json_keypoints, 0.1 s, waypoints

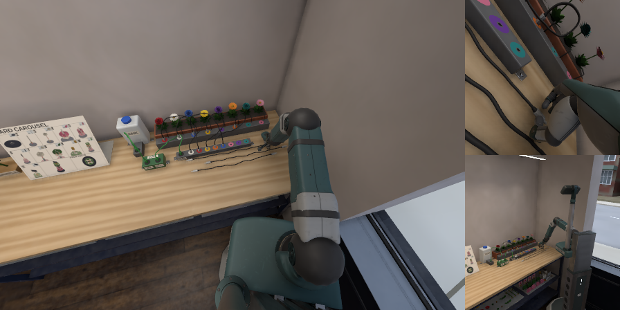R 691 81 8, 9 -21 -97, 92 40 0, 10, tips 18 29 107, 18 64 108, 6 44 75. Base. Head 10 57. Camera 9 185 893, 53 9 -84, 17 -99 0
{"arm": {"points": [680.2, 106.0, 124.8, 676.8, 75.4, 7.8, 704.4, 87.5, 7.7], "thumb": [17.9, 28.9, 106.8], "index": [17.7, 64.3, 108.0], "middle": [6.0, 43.8, 74.6]}, "base": [0.0, 0.0, 0.000], "head": [0.172, 0.998]}

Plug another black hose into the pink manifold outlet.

{"arm": {"points": [679.6, 108.1, 118.3, 678.6, 78.4, 1.4, 701.6, 88.5, 1.3], "thumb": [17.8, 32.1, 106.8], "index": [18.4, 60.4, 108.0], "middle": [5.9, 43.8, 75.5]}, "base": [0.2, 0.0, -0.001]}
